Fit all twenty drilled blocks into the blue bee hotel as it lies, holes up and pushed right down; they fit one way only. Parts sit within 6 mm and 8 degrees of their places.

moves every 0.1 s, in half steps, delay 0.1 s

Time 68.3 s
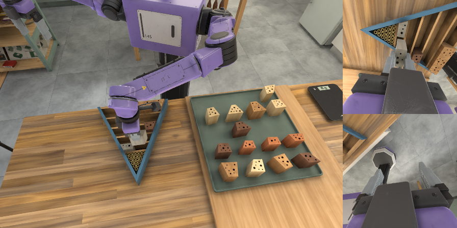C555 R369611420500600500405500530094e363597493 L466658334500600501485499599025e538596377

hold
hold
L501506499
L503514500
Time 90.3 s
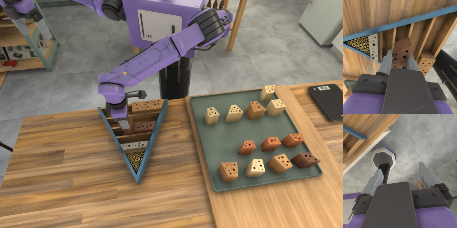C555 R369611420500600500405500530094e363597493 L453667353500600500486500599038e525584385

L504526501
L506530503
L506534500
L506534500
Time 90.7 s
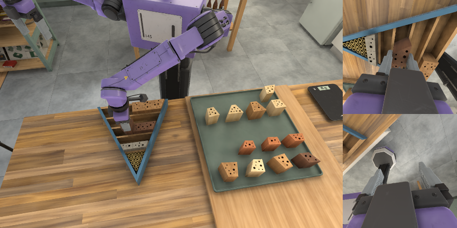C555 R369611420500600500405500530094e363597493 L453672353500600500486500599038e525586384

L503534500e500520492
L501532501
L501530501
L500524500
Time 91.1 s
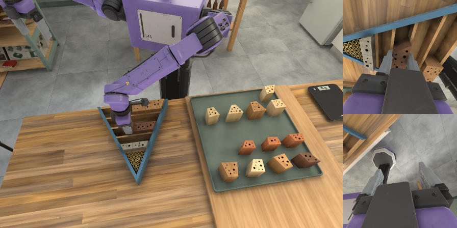C555 R369611420500600500405500530094e363597493 L454678353500600500486500599038e524589383

hold
L500506500
hold
hold
L500502500500500500510
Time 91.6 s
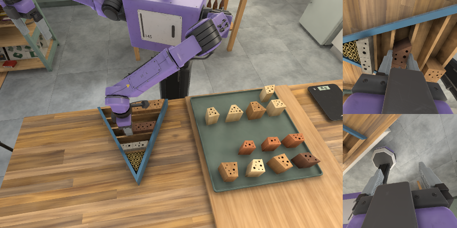C555 R369611420500600500405500530094e363597493 L454680353500600500486500599038e524590383

L500502500500500500507
hold
hold
L501488501
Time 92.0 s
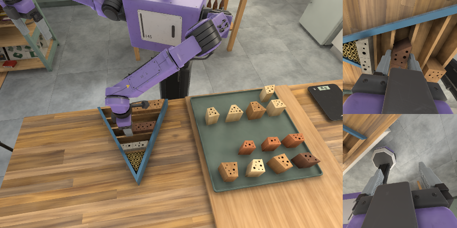C555 R369611420500600500405500530094e363597493 L454680353500600500486500599045e524590383

L501468501
L510442498
L527420495
L556422489500500500507
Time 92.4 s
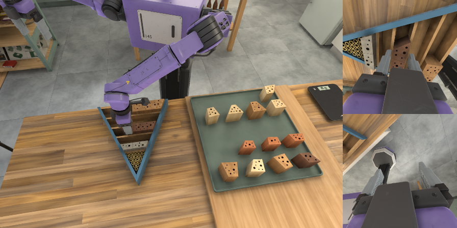C555 R369611420500600500405500530094e363597493 L455672353500600500486500599045e527585384

L590442482e588456499
L616468476e606468494
L632486471e613478495
L637494471e613484500
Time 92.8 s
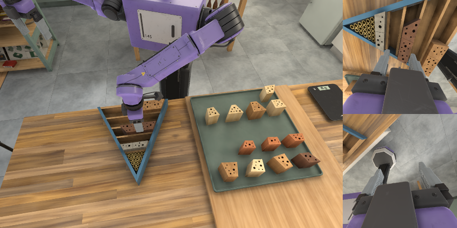C555 R369611420500600500405500530094e363597493 L473664349499600499486500599052e543578384

L638498474501502499500e612490508
L638498474e611496512
L638498474e608502518
L636498472e606508521
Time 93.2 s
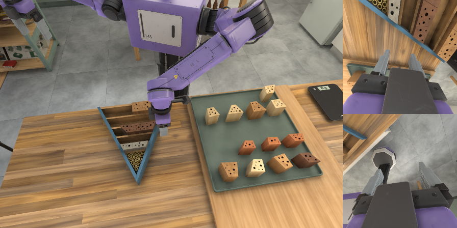C555 R369611420500600500405500530094e363597493 L496663344499600500487500599052e563577386

L636500472
L636500472
L638500474
L639500472501502499500e592530535
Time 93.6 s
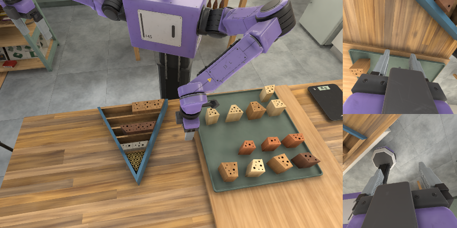C555 R369611420500600500405500530094e363597493 L520663339499600500487500599052e580579391

L638502474e588536537
L639502472e581538539
L639502472e573538539
L639502472e565540538
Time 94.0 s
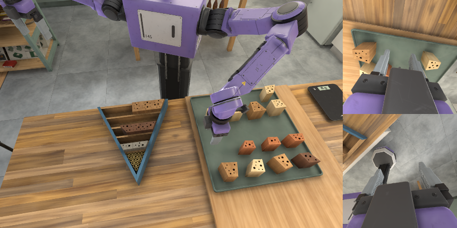C555 R369611420500600500405500530094e363597493 L543663335499600500488500599052e595586397

L639504472e558542537
L636504472e550540535
L636504472500502497500e542540531
L639504472e535538527
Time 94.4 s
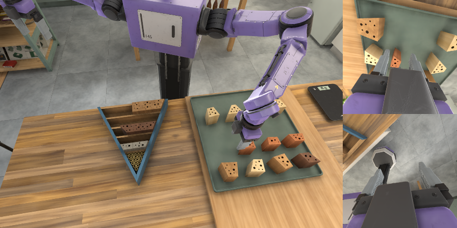C555 R369611420500600500405500530094e363597493 L564663330499600500488500599052e603591402

L639504472e528534520
L639504472e519530512
L639504472
L639506472
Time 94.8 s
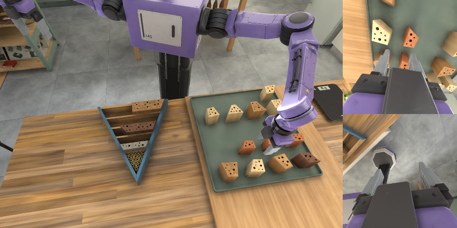C555 R369611420500600500405500530094e363597493 L590664325499600500489500599052e609598406

L639506472
L638506474
L638506474
L622510476
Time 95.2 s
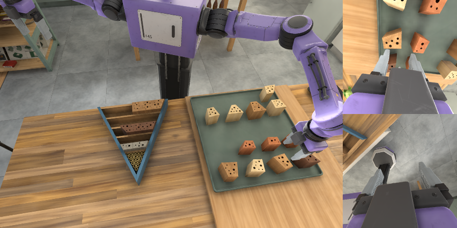C555 R369611420500600500405500530094e363597493 L614665320499600501489499599052e607600403

L594516480
L557518487
L529512494
L511504497
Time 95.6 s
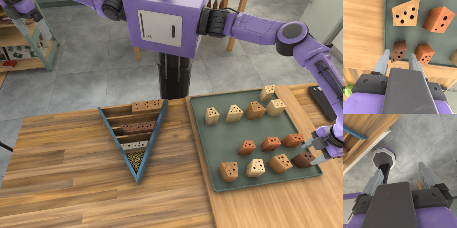C555 R369611420500600500405500530094e363597493 L626667318499600500489500599052e603602397

L504500498499502499500
hold
hold
hold
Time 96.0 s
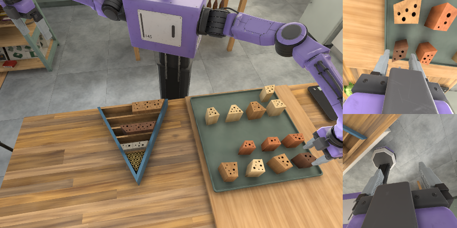C555 R369611420500600500405500530094e363597493 L627667317500600500489500599052e602602397

L501510501
L500520503
L500530503
L500534500
L500532500
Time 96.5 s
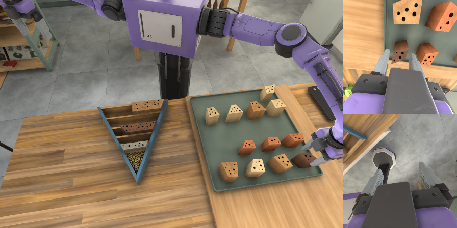C555 R369611420500600500405500530094e363597493 L627671318500600500489500599052e603603397

L500526500
L500516500
L501510501
hold
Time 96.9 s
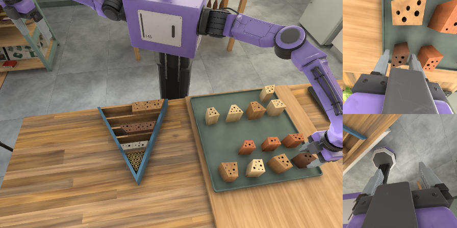C555 R369611420500600500405500530094e363597493 L627675318500600500489500599052e602604397

L500502500500500500460
L500500500500500500460
L500500500500500500460
hold
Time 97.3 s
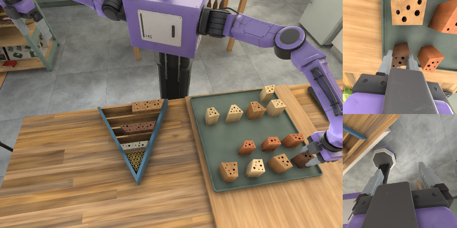C555 R369611420500600500405500530094e363597493 L627676318500600500489500599038e602604397

L500496500
L500480500
L500458500
L499430501
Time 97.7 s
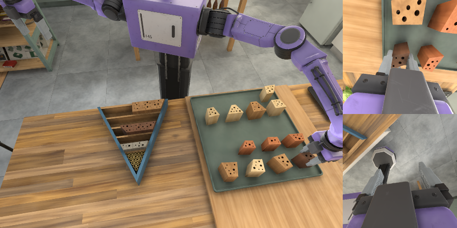C555 R369611420500600500405500530094e363597493 L627673318500600500489500599038e603603397

L496408502
L483402504e505472513
L466410507
L431438513
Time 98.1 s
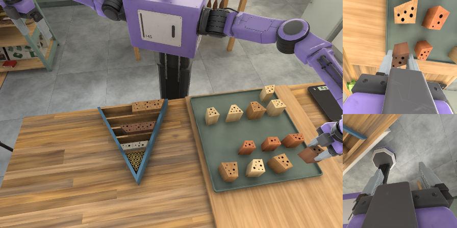C555 R369611420500600500405500530094e363597493 L625659318500600499489501599038e603600399

L400464517
L376484523
L368492526501498501500e517494523
L365496526
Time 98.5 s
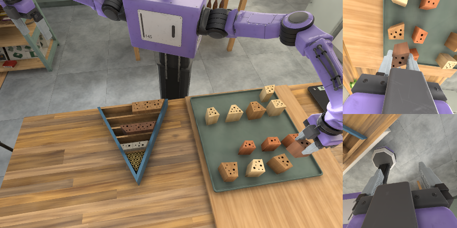C555 R369611420500600500405500530094e363597493 L606652321501600499489501599038e607596406

L365498526
L367498525
L365498526
L364498525
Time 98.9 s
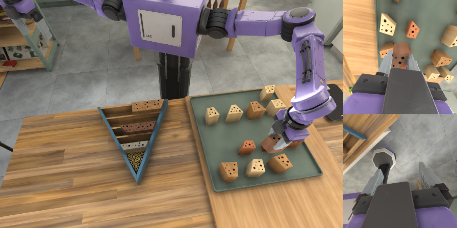C555 R369611420500600500405500530094e363597493 L586652325500600500488500599038e607594406

L364498525e469468480
L364498525501498501500e465466479
L365498526e458466472
L365500526
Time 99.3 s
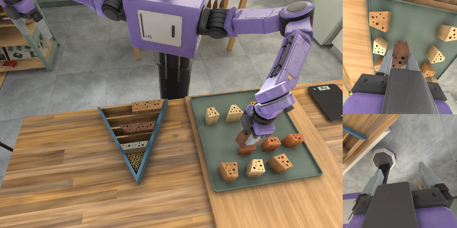C555 R369611420500600500405500530094e363597493 L560651330501600500488500599038e600586402

L365500526
L364500525
L362500526
L362502526e425470467
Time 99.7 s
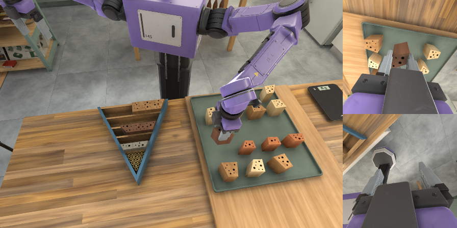C555 R369611420500600500405500530094e363597493 L537651334501600500487500599038e589578397

L365502526e422476467
L365502526500498503500e418480468
L365502526e411480470
L364502525e405484473
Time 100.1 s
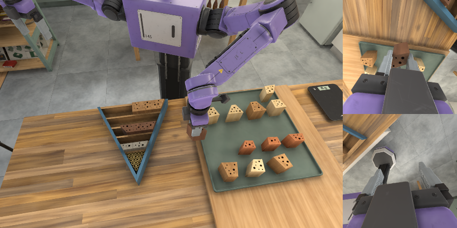C555 R369611420499600500405500530094e363597493 L514651338500600500487500599038e574574391

L364504525e400490476
L362504526e397496479
L364504528e396500484
L364504528e393506487
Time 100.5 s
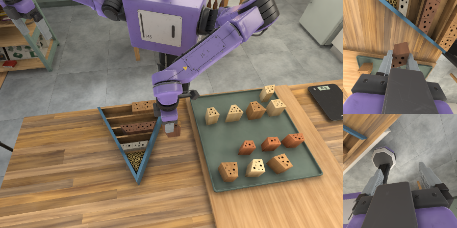C555 R369611420500600500405500530094e363597493 L490651342500600500487500599038e557573388

L365504526e389512491
L364504525499498501500e388518495
L365506526e388524501
L365506526e387532505
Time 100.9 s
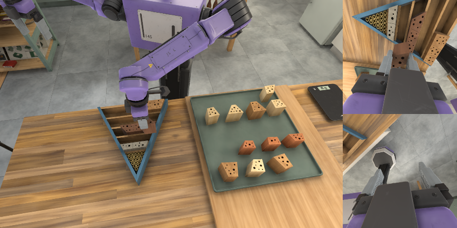C555 R369611420499600500405500530094e363597493 L468652346501600500486500599038e537575387

L367508527
L377514526
L392522523
L423532516
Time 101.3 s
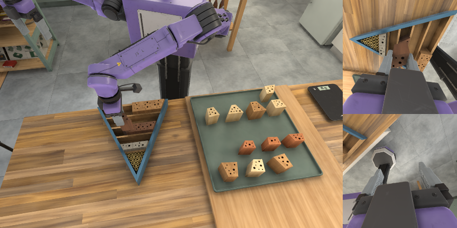C555 R369611420500600500405500530094e363597493 L446654350501600500486500599038e519583389

L454538509
L479530505
L493516502501500501500
hold
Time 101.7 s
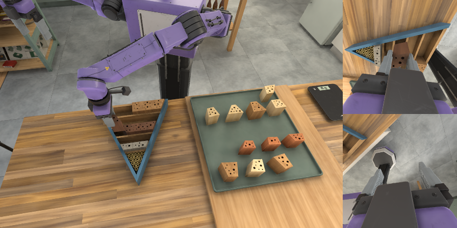C555 R369611420500600500405500530094e363597493 L440659351500600500486500599038e513587390

hold
hold
hold
hold
L501508501
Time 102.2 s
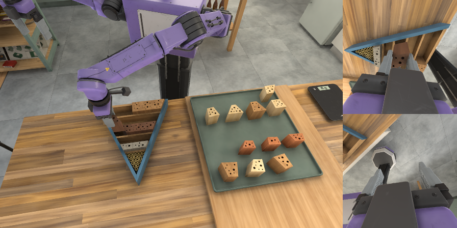C555 R369611420500600500405500530094e363597493 L440659351500600500486500599038e513588390

L501516501
L501522501
L500524503
L500522500
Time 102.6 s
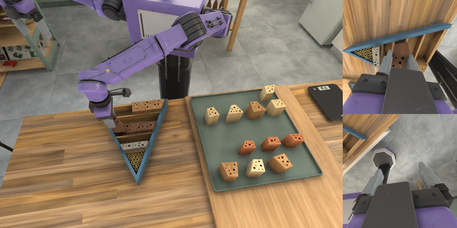C555 R369611420500600500405500530094e363597493 L440662351500600500486500599038e513589389

L500522500
L500520500
L501520501
L501520501
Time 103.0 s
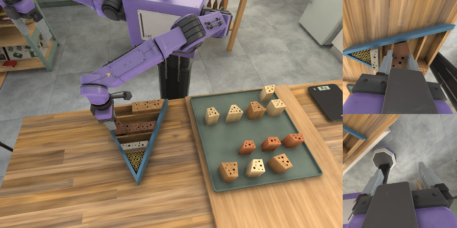C555 R369611420500600500405500530094e363597493 L440666351500600500486500599038e512590389

L500520500
L500526500
L500530500
L501536501
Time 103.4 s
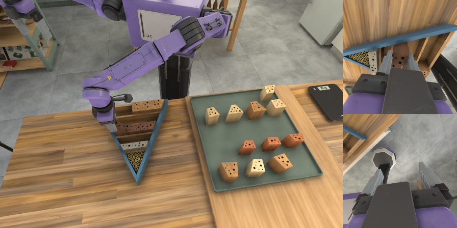C555 R369611420500600500405500530094e363597493 L440670351500600500485500599038e512592389

L501536501
L501536501e500522492
L500534500
L500530500
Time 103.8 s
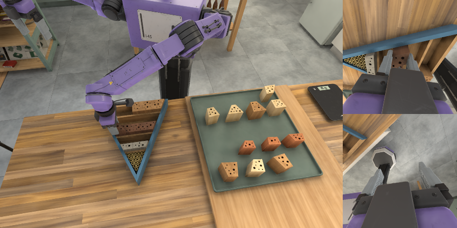C555 R369611420500600500405500530094e363597493 L440676351500600500485500599038e511595388

L501524501
L501516501
hold
hold
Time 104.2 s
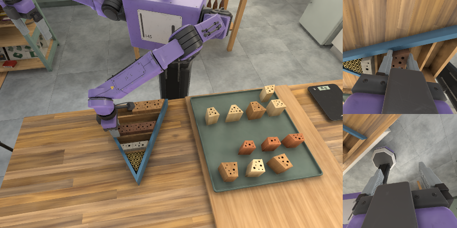C555 R369611420500600500405500530094e363597493 L440680351500600500486500599038e511597387

hold
hold
L500502500500500500510
L500502500500500500507
hold
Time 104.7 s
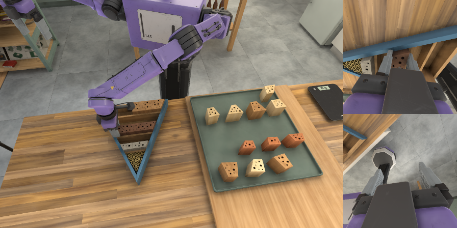C555 R369611420500600500405500530094e363597493 L440680351500600500486500599046e511597387

hold
L500488500
L500470500
L508444500500496500500
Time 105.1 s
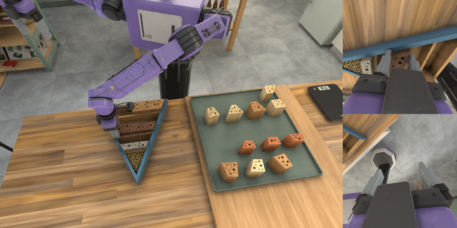C555 R369611420500600500405500530094e363597493 L440679351500600500486500599045e511596388

L524422497500488500500
L552420493500472500500
L586440489500450500500
L614464485500430500500e586424497
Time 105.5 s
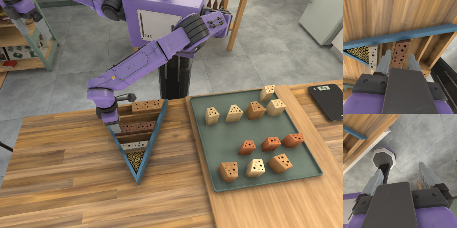C555 R369611420500600500405500530094e363597493 L447666350500600499471501596045e518585388

L631482481503416500500
L636492481503410500500
L636496481503406500500
L635498482501406499500
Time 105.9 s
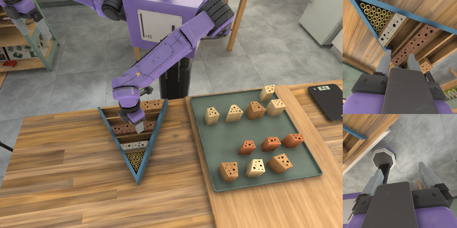C555 R369611420500600500405500530094e363597493 L467664347499600500433500574045e530576388

L635496482501406499500e569452525
L635498482501406499500e565458527
L636498481501406499500e561462528
L636500481501406499500e554466530
